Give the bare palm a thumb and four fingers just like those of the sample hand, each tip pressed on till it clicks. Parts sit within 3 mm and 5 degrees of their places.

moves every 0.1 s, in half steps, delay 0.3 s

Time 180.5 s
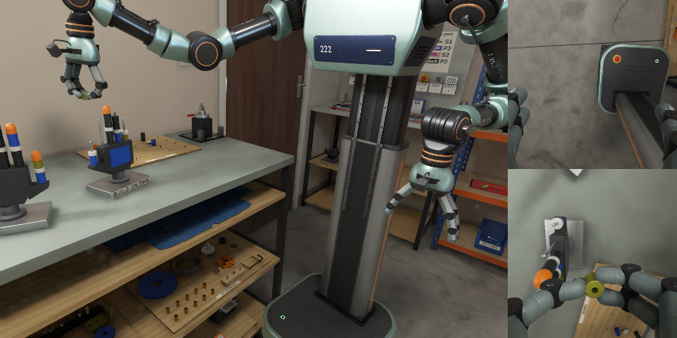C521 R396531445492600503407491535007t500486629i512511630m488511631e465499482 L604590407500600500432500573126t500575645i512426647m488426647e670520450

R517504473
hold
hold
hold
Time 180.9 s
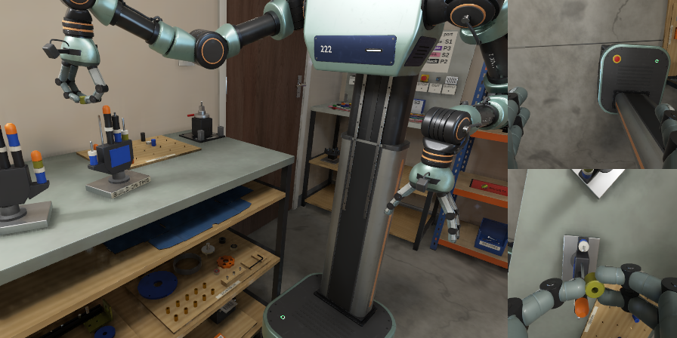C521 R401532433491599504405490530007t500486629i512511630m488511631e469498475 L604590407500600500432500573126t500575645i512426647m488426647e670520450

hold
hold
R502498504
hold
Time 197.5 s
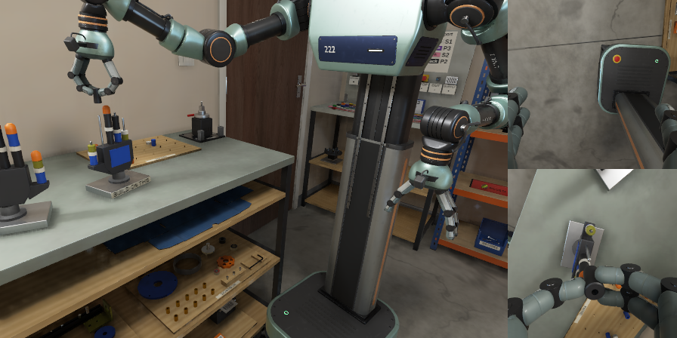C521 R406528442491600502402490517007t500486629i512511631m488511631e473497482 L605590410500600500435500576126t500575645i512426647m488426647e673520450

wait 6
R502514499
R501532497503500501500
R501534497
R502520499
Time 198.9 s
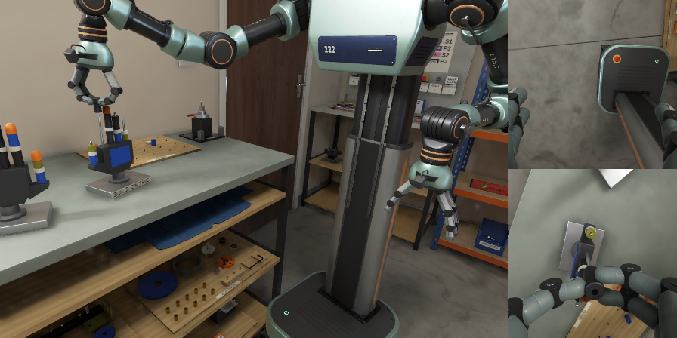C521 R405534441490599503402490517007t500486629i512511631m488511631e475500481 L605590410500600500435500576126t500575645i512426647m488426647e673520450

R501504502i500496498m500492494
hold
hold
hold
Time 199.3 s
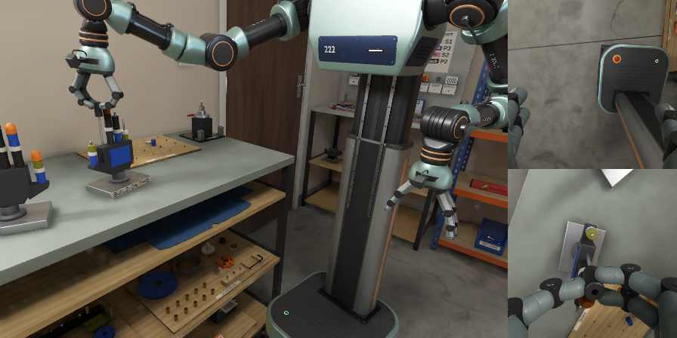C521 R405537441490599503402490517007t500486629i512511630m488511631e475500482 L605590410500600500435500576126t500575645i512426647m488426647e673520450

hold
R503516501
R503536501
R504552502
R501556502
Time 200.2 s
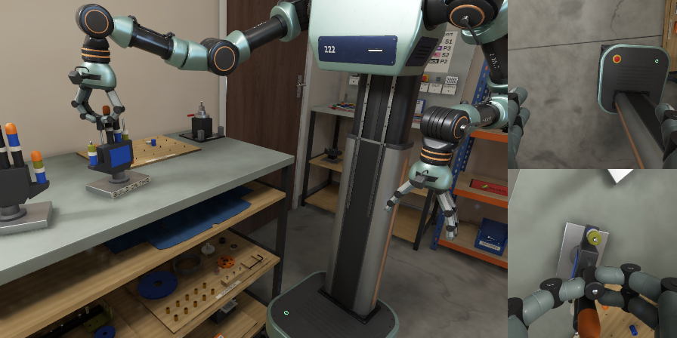C521 R405548441491600503402490517007t500486629i512511631m488511630e476504483 L605590410500600500435500576126t500575645i512426647m488426647e673520450

R501512502
hold
hold
R504498502
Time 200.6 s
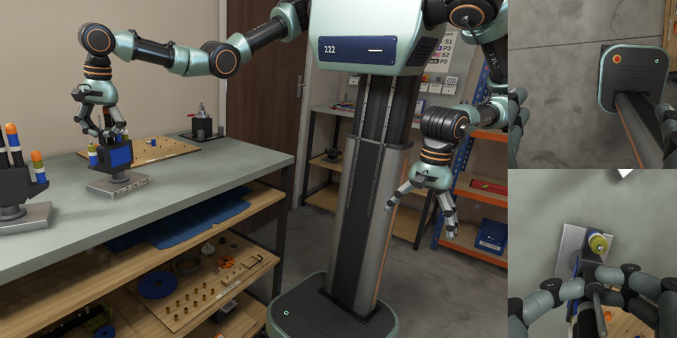C521 R405555441491600503402490517007t500486629i512511631m488511630e477505483 L605590410500600500435500576126t500575645i512426647m488426647e673520450

hold
hold
Rt500505497i500497499m500494496
Rt500502499i500499500m500498499
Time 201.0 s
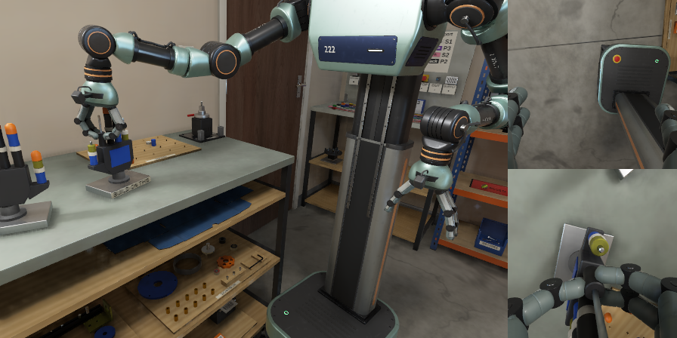C521 R405555441490599503402490517007t500486629i512511631m488511630e477506483 L605590410500600500435500576126t500575645i512426647m488426647e673520450

Rt500499500i500501500m500501500
Rt500498500i500502500m500502500
Rt500496500i500504500m500504500
Rt500495500i500505500m500504500
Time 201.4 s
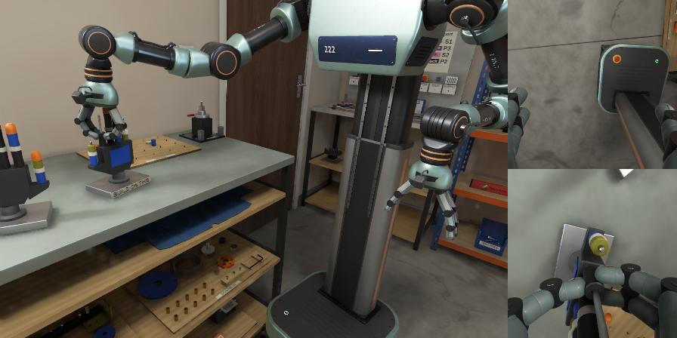C521 R406555441490599503402490517008t500486629i512511631m488511630e477506483 L605590410500600500435500576126t500575645i512426647m488426647e673520450

Ri500507500m500506500
Ri500505500
hold
Rm500501500
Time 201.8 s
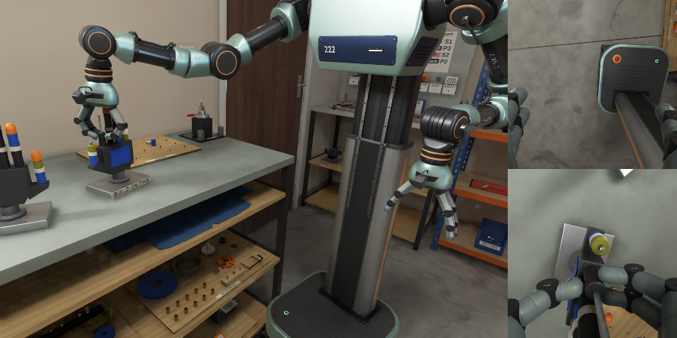C521 R406555441491600503402490517016t500482630i512515631m488515631e477506483 L605590410500600500435500576126t500575645i512426647m488426647e673520450

R501492502
R501466502
R501438502
R503422501
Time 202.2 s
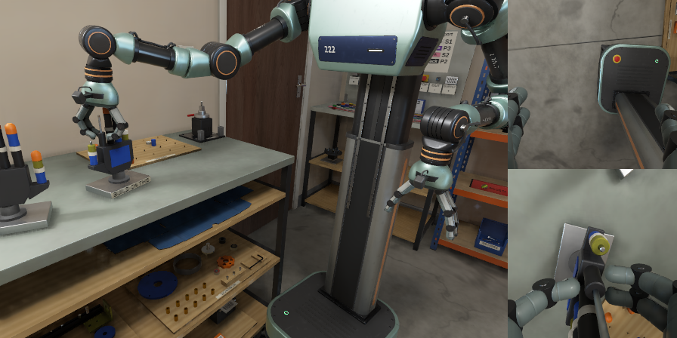C521 R406555441491600503402490517022t500480630i512519631m488519631e477506483 L605590410500600500435500576126t500575645i512426647m488426647e673520450

R501420502
R496426509
R493440520500504500500
R486456540499516498500
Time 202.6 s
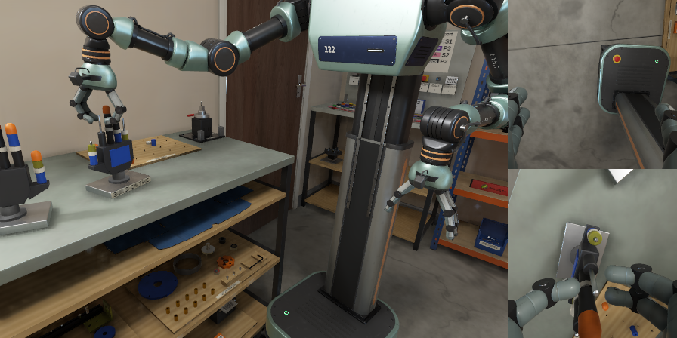C521 R405541441490599503402490517022t500480630i512519631m488519631e475502482 L605590410500600500435500576126t500575645i512426647m488426647e673520450

R481468555498528497500
R478484566498536497500
R481502568497538499500
R484518573497538499500
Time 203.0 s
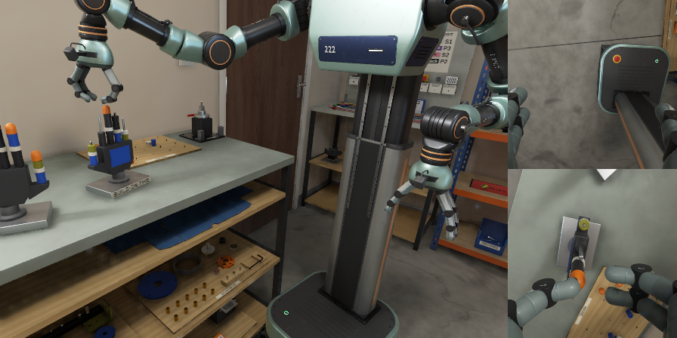C521 R402531448492600503404491527022t500480630i512519631m488519631e472498486 L605590410500600500435500576126t500575645i512426647m488426647e673520450

R488526576497538499500
R491536581498538497500
R493542585498536497500
R495548593496538498500
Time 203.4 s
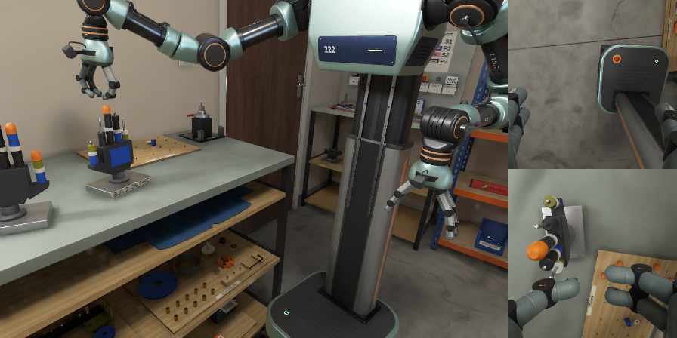C521 R399534463493600503415493553022t500480630i512519631m488519631e469502496 L605590410500600500435500576126t500575645i512426647m488426647e673520450

R498550593497536499500
R500552597499534498500
R503552597499532498500
R505550596497532499500
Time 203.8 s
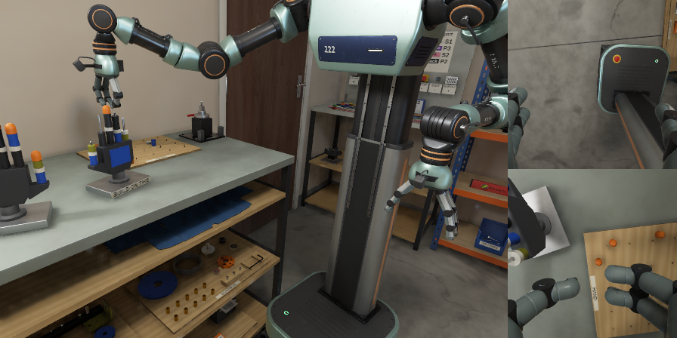C521 R397544482496600503432495573022t500480630i512519631m488519631e469508511 L605590411500600500435500576126t500575645i512426647m488426647e673520450

R504548595497530499500
R505550596497528499500
R506550598497526499500
R507550597499524498500
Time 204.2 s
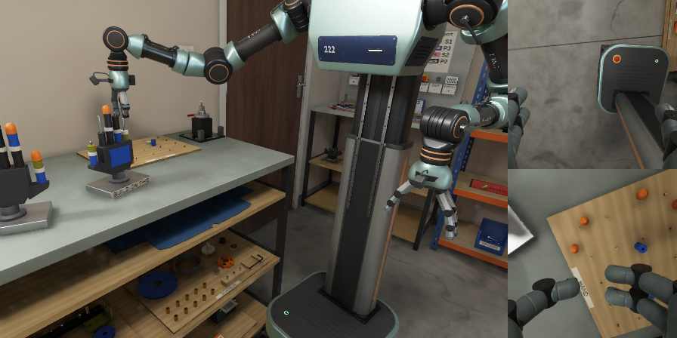C521 R397556502498600502451497587022t500480630i512519631m488519631e472512528 L605590411500600500435500576126t500575645i512426647m488426647e673520450

R506548596499524498500
R507550597497522499500
R505548594498520501500
R505544589500518500500
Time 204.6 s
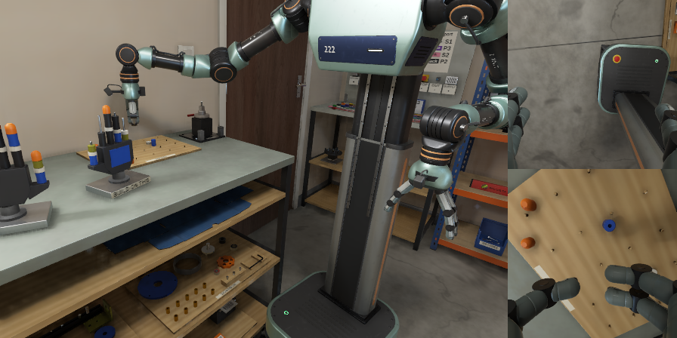C521 R398565520499600501466499594022t500480630i512519631m488519631e475511539 L605590411500600500435500576126t500575645i512426647m488426647e673520450

R505538578500514500500
R505530562500508500500
R504522548
R505512525
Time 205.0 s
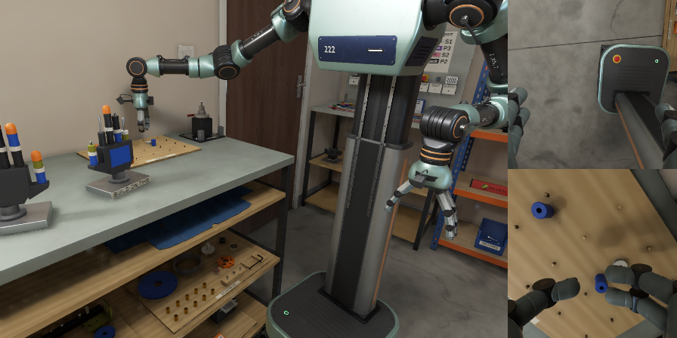C521 R399577541500600500481500598022t500480630i512519631m488519631e478509550 L605590411500600500435501576126t500575645i512426647m488426647e673520450

R504502507
hold
R502496499
R502500499
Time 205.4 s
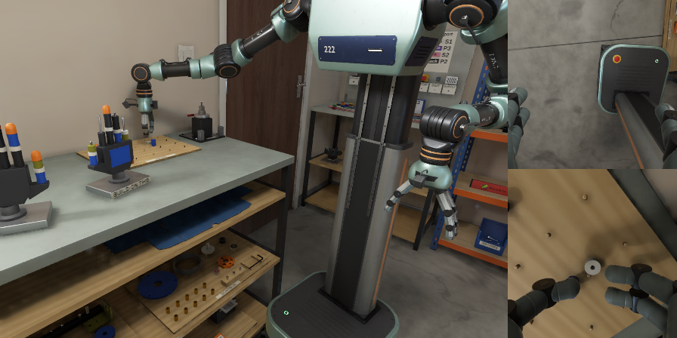C521 R399580548500600500482500598022t500480630i512519631m488519631e478508552 L605590411500600500435501576126t500575645i512426647m488426647e673520450

R502516496
R503534494
R503540494
R501536497
R502524499
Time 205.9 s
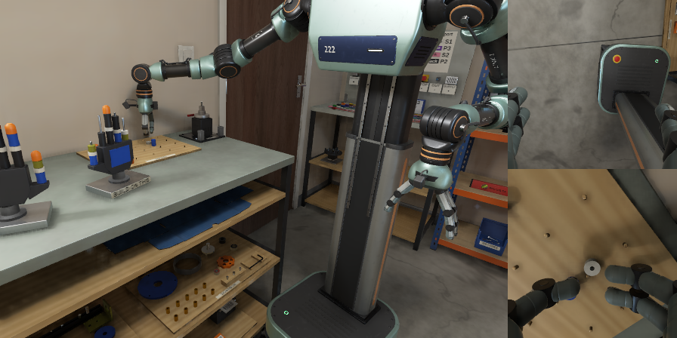C521 R399582548500600500482500598022t500480630i512519631m488519631e478509551 L605590411500600500435501576126t500575645i512426647m488426647e673520450

R502516499
hold
hold
hold
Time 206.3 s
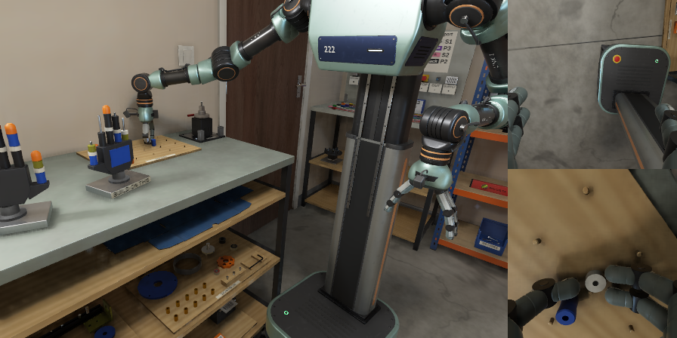C521 R400590547500600500482500598022t500480630i512519631m488519631e476511545 L605590411500600500435501576126t500575645i512426647m488426647e673520450

R503498501t500505500i500495500m500495500
hold
Ri500495500m500495500
Rt500503500i500495500m500495500
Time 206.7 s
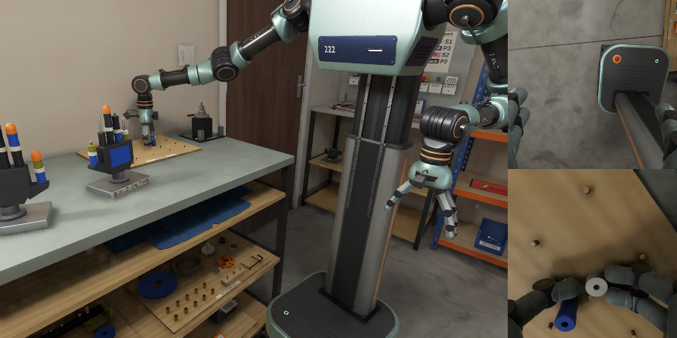C521 R399590547500600500482500598020t500481629i512518631m488518631e476511545 L605590411500600500435501576126t500575645i512426647m488426647e673520450

Rt500500501i500495500m500495500
Rt500498500i500499500m500499500
Rt500501498i500499499m500498499
Rt500505496i500497497m500497497
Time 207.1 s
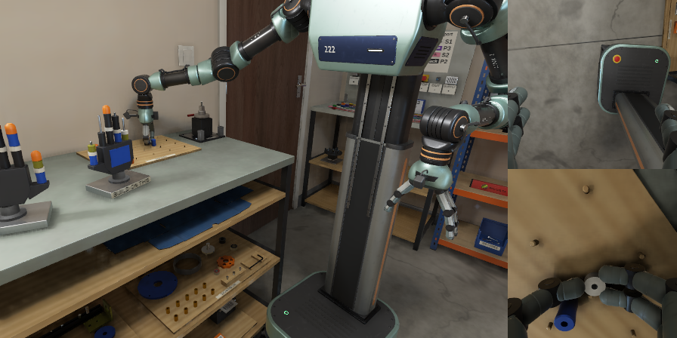C521 R399590547500600500482500598011t500485630i512513631m488513631e476511545 L605590411500600500435501576126t500575645i512426647m488426647e673520450

Rt500508496i500495497m500495497
hold
R502486499i500494498m500494498
R502468499m500494497
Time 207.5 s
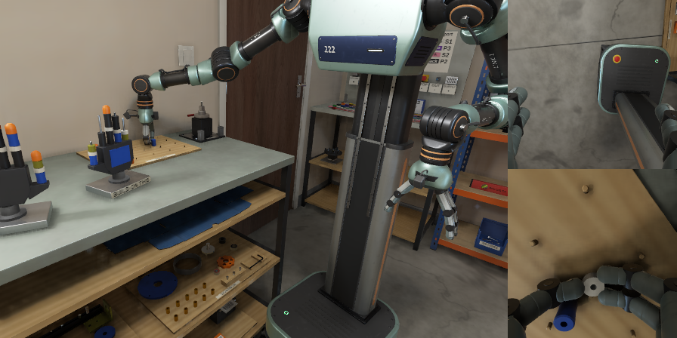C521 R399591547500600500482500598010t500485628i512512630m488512630e476511545 L605590411500600500435501576126t500575645i512426647m488426647e673520450

R502448487i500494497
R503438468500496500500
R502430448500490500500
R503430429500480500500
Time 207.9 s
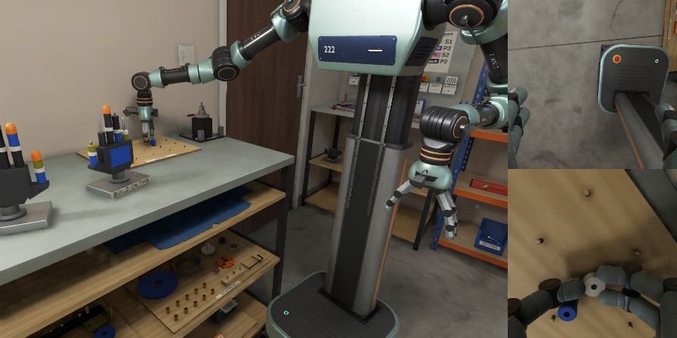C521 R399585546500600500482500598010t500485629i512512631m488512631e477510548 L605590411500600500435501576126t500575645i512426647m488426647e673520450

R501430417501474502500
R500434412501472502500
R500436408501472502500
R500438408501472502500
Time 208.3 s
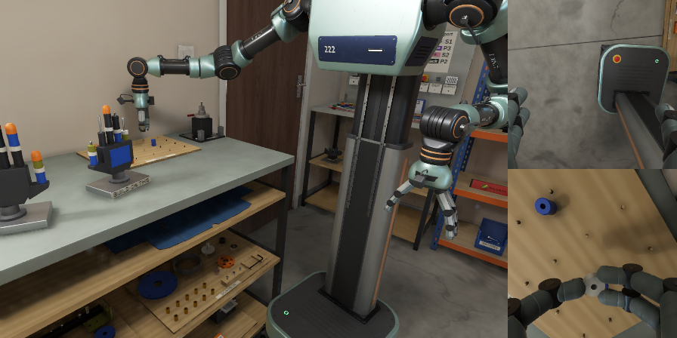C521 R399571533499600501470499595010t500485629i512512631m488512631e477510549 L605590411500600500435501576126t500575645i512426647m488426647e673520450

R499440406501472502500
R501442405503472501500
R501444405503470501500
R501446405501470502500
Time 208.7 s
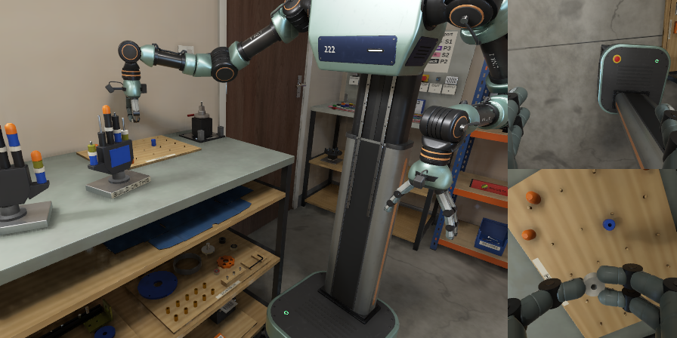C521 R399558513497600502451497587010t500485629i512512631m488512631e474511539 L605590411500600500435501576126t500575645i512426647m488426647e673520450

R501446405501470502500
R503448404501468502500
R503450404503466501500
R504452403503466501500
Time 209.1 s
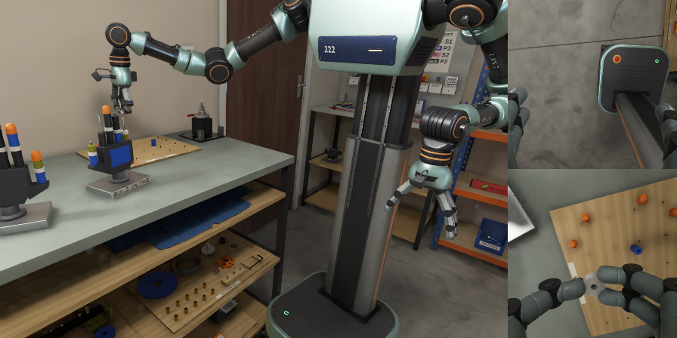C521 R398548493496600502433496574010t500485629i512512631m488512631e471511522 L605590410501600500435501576126t500575645i512426647m488426647e673520450

R506456402501466502500
R509458403502464503500
R511464406502464503500
R515470409502464503500
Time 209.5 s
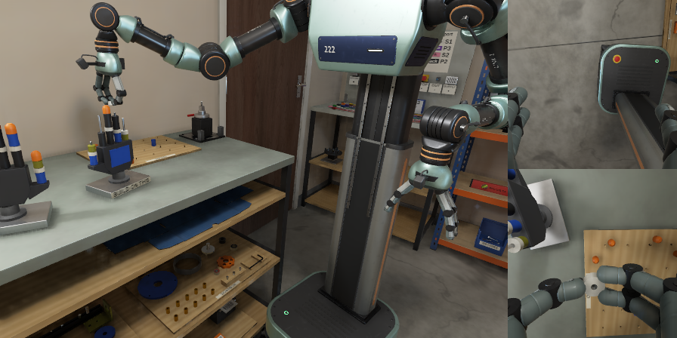C521 R398539475495600502419495558010t500485629i512512631m488512631e469507508 L605590410500600500435501576126t500575645i512426647m488426647e673520450

R518480414501464502500
R522490418501466502500
R526500432501472502500
R528506447499482503500
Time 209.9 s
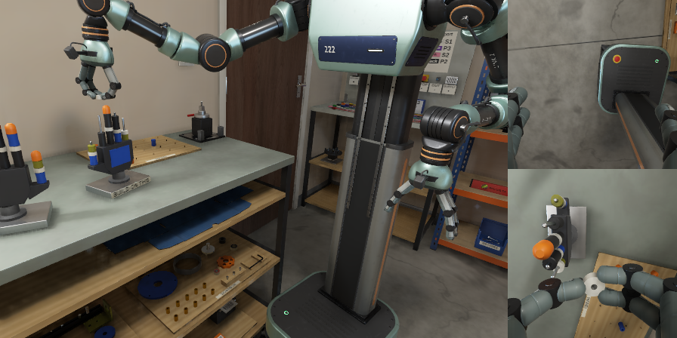C521 R401532453492600502405492531010t500485629i512512631m488512631e471499489 L605590410500600500435500576126t500575645i512426647m488426647e673520450

R519506468499490503500
R511504487
Rt500506498m500493496
hold
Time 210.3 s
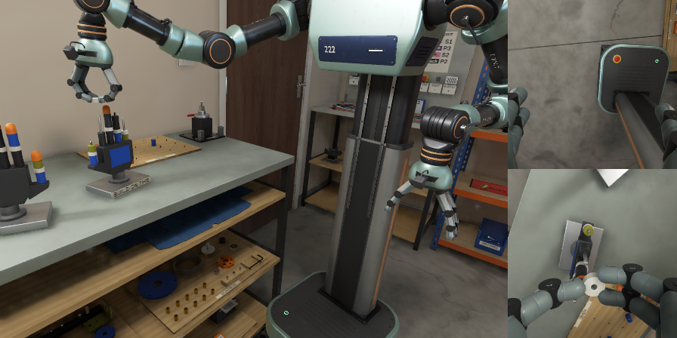C521 R405533441491600501402491517010t500485629i512512631m488512631e474499482 L605590410500600500435500576126t500575645i512426647m488426647e673520450

hold
R502514503
R502530503
R502530503
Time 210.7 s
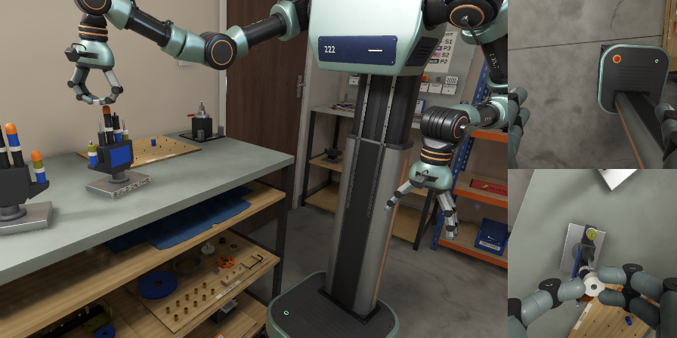C521 R405533441491600501402491516009t500486629i512512631m488512631e474499482 L605590410500600500435500576126t500575645i512426647m488426647e673520450

R501520502
R501514502
R503512501
R503508501
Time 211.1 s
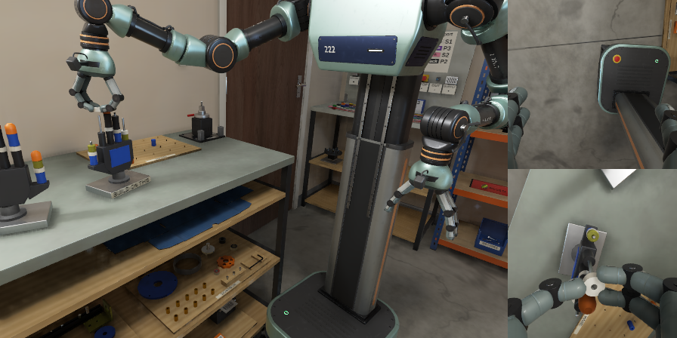C521 R405538441491600501402491516009t500486629i512512631m488512631e475501482 L605590410500600500435500576126t500575645i512426647m488426647e673520450

R503506501
R501504502
hold
hold
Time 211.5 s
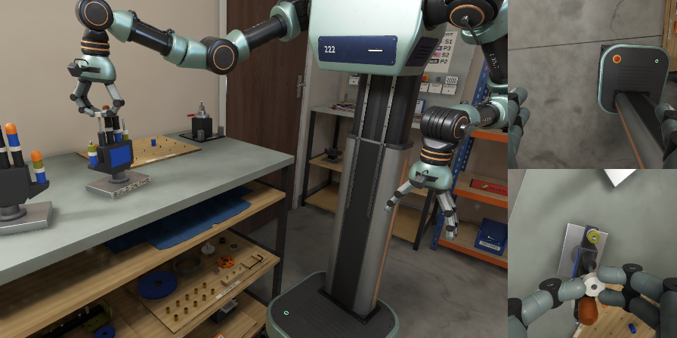C521 R405541441491600501402491516009t500486629i512512631m488512631e475502483 L605590410500600500435500576126t500575645i512426647m488426647e673520450

Ri500493496
R503500501
R503512501
R503526501
R503532501
R503530501
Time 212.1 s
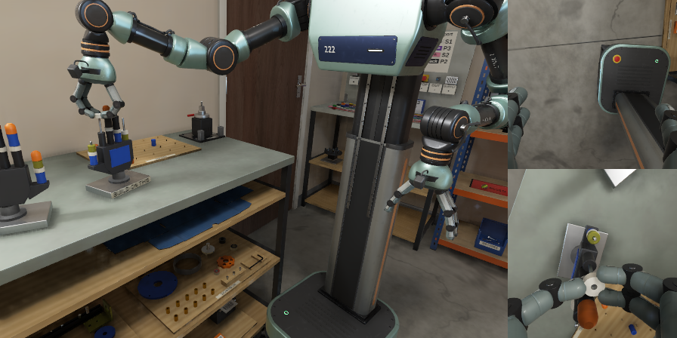C521 R405542441491600501402490516009t500486629i512512631m488512631e476503483 L605590410500600500435500576126t500575645i512426647m488426647e673520450

R503524501501500502500
R503518501
R503510501
Rt500505499
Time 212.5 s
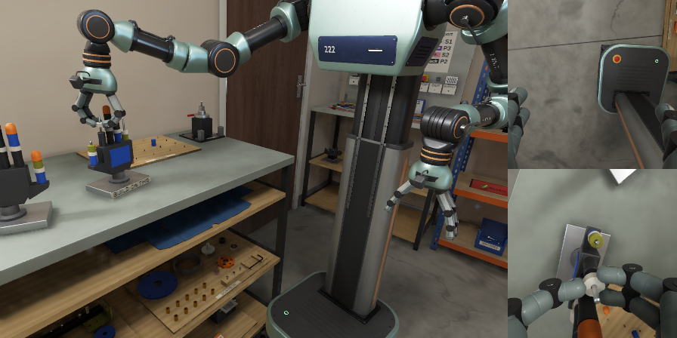C521 R405549441491600501402491516009t500486629i512512631m488512631e477505483 L605590410500600500435500576126t500575645i512426647m488426647e673520450

hold
hold
hold
hold
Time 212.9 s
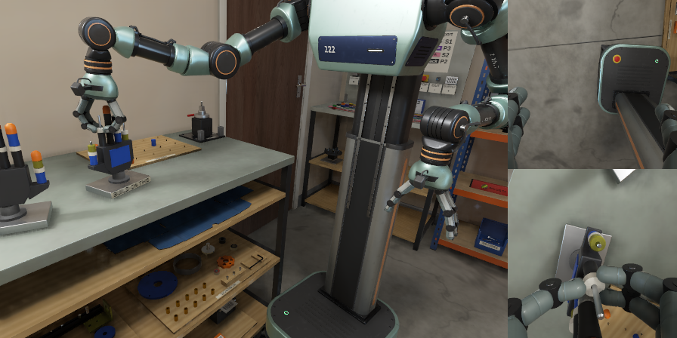C521 R405551441490599502402490516009t500486629i512512631m488512631e477505483 L605590410500600500435500576126t500575645i512426647m488426647e673520450

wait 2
Rt500502499i500497498m500496498
Rt500500499i500499500m500499500
Rt500498500i500502500m500502500
Rt500497500i500503500m500503500
Rt500496500i500504500m500504500
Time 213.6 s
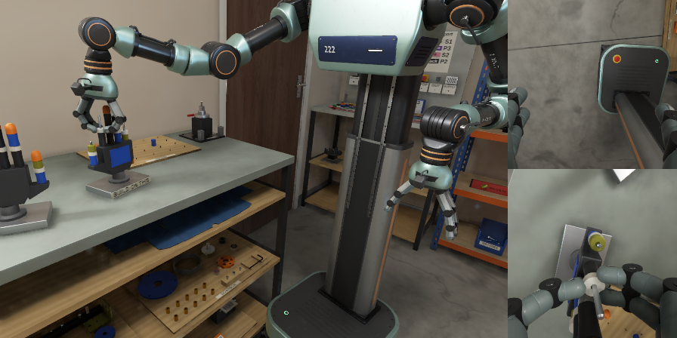C521 R406551441490599502402490516010t500485629i512512631m488512631e477505483 L605590410500600500435500576126t500575645i512426647m488426647e673520450

Rt500496500i500505500m500506500
Rm500504500
Rt500499500
hold
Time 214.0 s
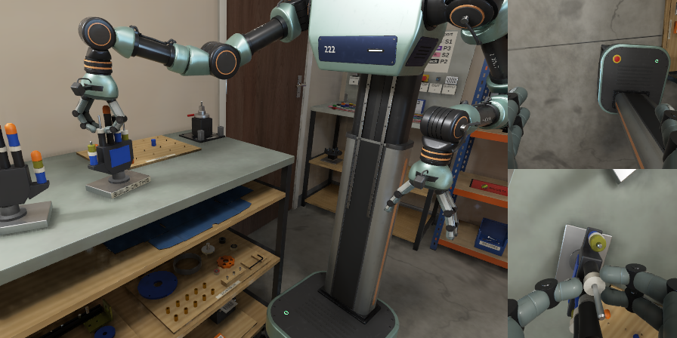C521 R406551441490599502402490516018t500481629i512516631m488517631e477505483 L605590410500600500435500576126t500575645i512426647m488426647e673520450

hold
R503480501
R503452501
R501430502
R499426505
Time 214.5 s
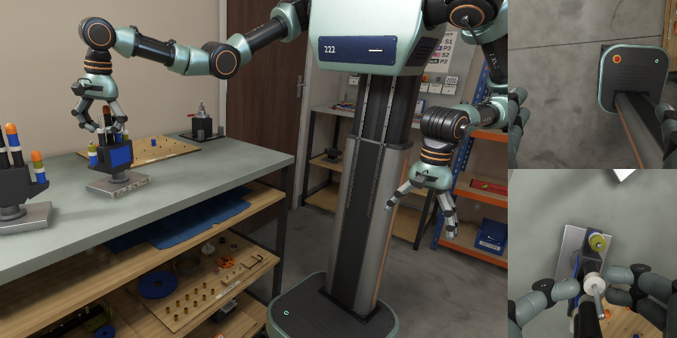C521 R406550441490599502402490516022t500480629i512519631m488519631e477505483 L605590410500600500435500576126t500575645i512426647m488426647e673520450

R494434517502502499500
R486444536502504499500
R480462558499508498500
R477484577499510498500
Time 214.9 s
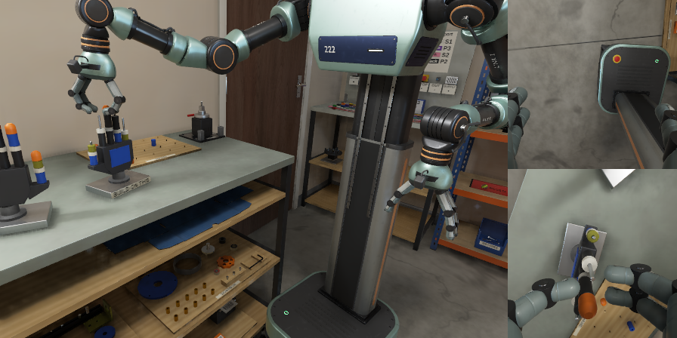C521 R405536442490599502402490517022t500480629i512519631m488519631e474501483 L605590410500600500435500576126t500575645i512426647m488426647e673520450

R480508594500512500500
R485528598500514500500
R491542602500514500500
R498548598500512500500
